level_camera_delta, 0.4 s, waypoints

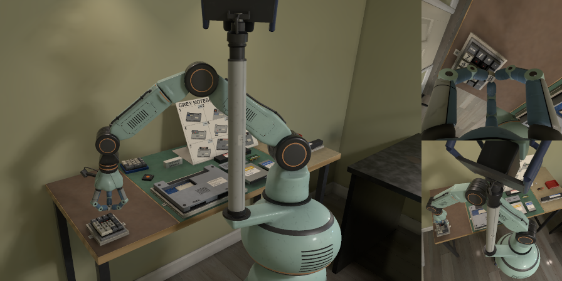R -326 699 1036, -7 100 2, 70 3 71, 16, tips 0 -16 133, 13 7 133, -15 8 133. Base. Camera 1617, 1 39 92, 100 -3 0

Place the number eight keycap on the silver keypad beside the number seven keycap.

R478520472498513493485t500502499i494497496m506497497
